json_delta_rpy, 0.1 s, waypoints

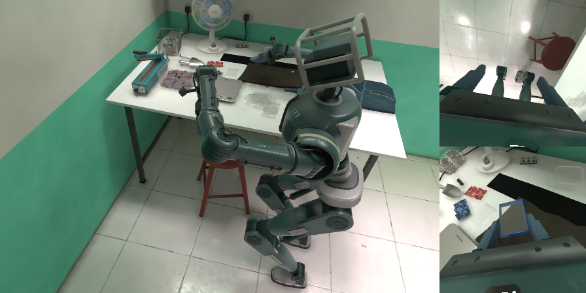R 361 -660 865, 55 -57 -61, -70 -71 4, 59. L 440 93 951, 0 0 -100, 0 -100 0, 110. Base. Camera 152 969 1694, 18 -71 -68, -96 -29 4

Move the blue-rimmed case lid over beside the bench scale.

{"right": {"position": {"x": 53.3, "y": 79.8, "z": -10.8}, "rotation": {"roll": 1.1, "pitch": 1.0, "yaw": 10.0}, "grip": 0.48}, "left": {"position": {"x": -0.1, "y": -0.1, "z": -0.2}}, "base": {"forward": 0.6, "left": 0.1, "turn_left": -0.1}}
